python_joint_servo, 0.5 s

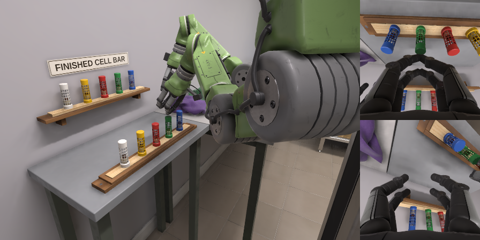R joints 7 -3 60 72 135 145 1, 565 -202 975, 29 17 -94, -51 86 0, 45, tips 19 -31 147, 18 30 146, -18 30 147, -18 -30 147. L joints -46 -19 67 70 15 -115 -12, 483 -74 935, 53 1 -85, -1 100 0, 0, tips 18 4 144, 18 -5 145, -18 -4 146, -18 4 146. Torso joints 696. Base. Camera 29 509 1191, 51 -77 -38, -83 -55 -1
right.servo_j([0.114, -0.059, 1.048, 1.249, 2.353, 2.533, 0.026])
right.gripper.move(0.045)
right.move_thumb(0.019, -0.031, 0.147)
right.move_index(0.018, 0.030, 0.146)
right.move_middle(-0.018, 0.030, 0.147)
right.move_ring(-0.018, -0.030, 0.147)
left.servo_j([-0.796, -0.331, 1.170, 1.214, 0.266, -2.003, -0.208])
left.gripper.move(0.000)
left.move_thumb(0.018, 0.004, 0.144)
left.move_index(0.018, -0.005, 0.145)
left.move_middle(-0.018, -0.004, 0.146)
left.move_ring(-0.018, 0.004, 0.146)
torso.move(0.696)
base.move(0.000, 0.000, 0.000)

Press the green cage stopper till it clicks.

right.move_thumb(0.019, -0.030, 0.146)
right.move_index(0.018, 0.031, 0.146)
right.move_ring(-0.018, -0.031, 0.147)
left.servo_j([-0.833, -0.316, 1.327, 1.135, 0.447, -2.247, -0.060])
left.gripper.move(0.048)
left.move_thumb(0.018, 0.032, 0.147)
left.move_index(0.018, -0.032, 0.147)
left.move_middle(-0.018, -0.033, 0.146)
left.move_ring(-0.018, 0.033, 0.147)
